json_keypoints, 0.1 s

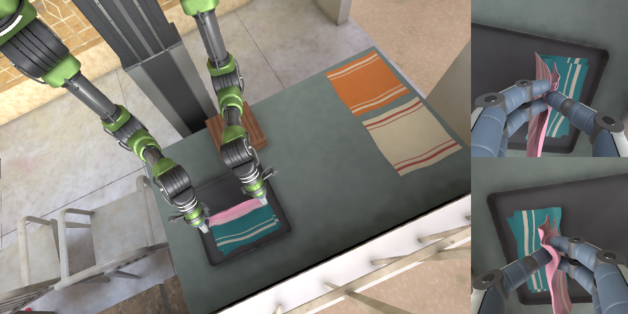R 547 -75 163, 6 0 -100, -100 6 -6, 0, tips 0 -5 141, 12 9 145, -12 8 144. L 551 131 163, 5 0 -100, 100 8 5, 0, tips 0 4 141, 12 -7 144, -12 -8 145. Base. Camera 813 132 1081, -43 -2 -90, 39 90 -20
{"right": {"points": [540.2, -75.1, 282.4, 556.9, -75.5, 163.1, 536.9, -74.3, 162.0], "thumb": [0.0, -5.3, 140.7], "index": [11.5, 9.2, 144.7], "middle": [-11.5, 8.4, 144.3]}, "left": {"points": [545.0, 130.3, 283.0, 561.0, 131.5, 163.7, 541.1, 130.0, 162.6], "thumb": [0.0, 4.2, 141.2], "index": [11.5, -7.4, 144.3], "middle": [-11.5, -7.6, 144.6]}, "base": [0.0, 0.0, 0.000]}

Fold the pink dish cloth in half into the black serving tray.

{"right": {"points": [534.0, -80.1, 271.0, 558.9, -80.5, 153.2, 539.1, -79.4, 150.7], "thumb": [0.0, 4.9, 135.6], "index": [11.5, -2.7, 139.6], "middle": [-11.5, -2.0, 140.3]}, "left": {"points": [538.8, 125.3, 271.7, 563.1, 126.5, 153.7, 543.2, 125.0, 151.3], "thumb": [0.0, -7.6, 135.2], "index": [11.5, 3.5, 139.4], "middle": [-11.5, 3.8, 139.6]}, "base": [0.0, 0.2, 0.000]}
